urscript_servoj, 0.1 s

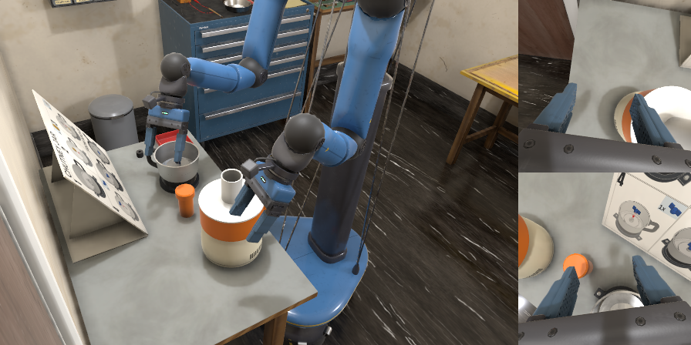R joints -22 11 107 13 -90 158, 530 17 177, 34 37 -86, 73 -68 0, 72. L joints 31 1 129 16 -101 156, 465 374 225, 52 0 -85, 0 -100 0, 72. Torso joints 741. Camera 743 915 860, -38 -67 -63, -89 46 4
servoj([-0.3808, 0.1870, 1.8644, 0.2185, -1.5643, 2.7497]) # right
rq_move(61) # right
servoj([0.5352, 0.0156, 2.2430, 0.2786, -1.7685, 2.7287]) # left
rq_move(61) # left
set_torso([0.741])

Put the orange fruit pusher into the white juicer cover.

servoj([-0.4766, 0.1577, 1.7835, 0.2041, -1.4500, 2.7579]) # right
servoj([0.5343, 0.0155, 2.2428, 0.2783, -1.7681, 2.7292]) # left
